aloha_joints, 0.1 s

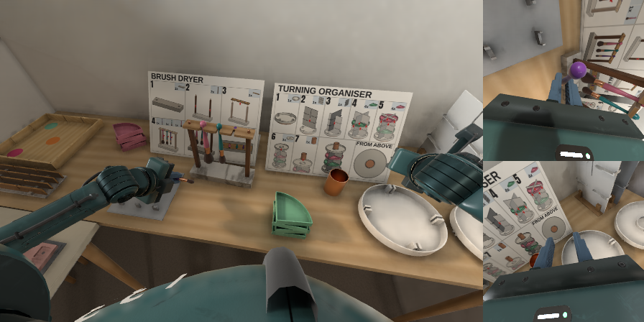R joints 35 58 -44 124 13 -85 -106, 513 -329 212, 75 -33 -57, -41 -91 -2, 37. L joints 4 56 -26 120 27 -52 -65, 470 274 92, 70 -15 -70, 64 -31 70, 9. Torso joints 425. Base. Head 10 46. Camera 109 13 575, 69 12 -72, 17 -99 0
[0.078, 0.982, -0.456, 2.098, 0.468, -0.905, -1.126, 0.08, 0.606, 1.009, -0.764, 2.166, 0.226, -1.487, -1.842, 0.34, 0.425, 0.000, 0.000, 0.000, 0.167, 0.799]

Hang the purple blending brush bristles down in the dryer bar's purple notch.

[0.173, 0.964, -0.544, 2.109, 0.454, -0.974, -1.243, 0.00, 0.606, 1.010, -0.764, 2.166, 0.226, -1.486, -1.842, 0.34, 0.425, 0.000, 0.000, 0.000, 0.164, 0.798]
